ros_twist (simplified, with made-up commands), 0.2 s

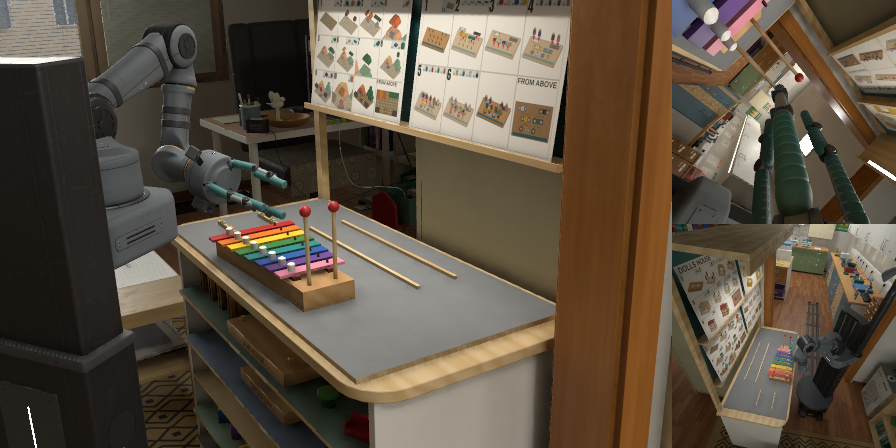R 321 -167 200, -25 -96 -15, 97 -25 0, 57. Base. Camera -839 -883 586, 85 43 -31, 44 -90 -4

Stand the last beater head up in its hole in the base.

finished: true
